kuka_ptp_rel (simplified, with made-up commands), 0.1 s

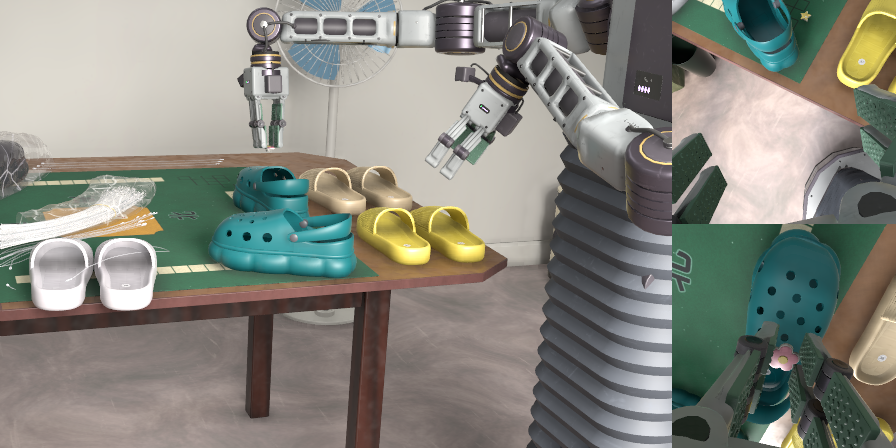R joints 59 71 -56 54 -90 92 66, 538 -700 151, 0 21 -98, -100 -8 -1, 22. L joints 64 18 -75 123 -132 88 50, 408 -136 228, 35 -37 -86, -72 -70 1, 112. Torso joints 283. Camera 1184 1325 585, -36 -89 -28, -93 36 6

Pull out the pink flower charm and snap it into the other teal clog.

R: PTP_REL {A1 -0.32, A2 -0.15, A3 -0.07, A4 -0.17, A5 0.08, A6 -0.42, A7 -0.11}
R: GRIP(0.0)
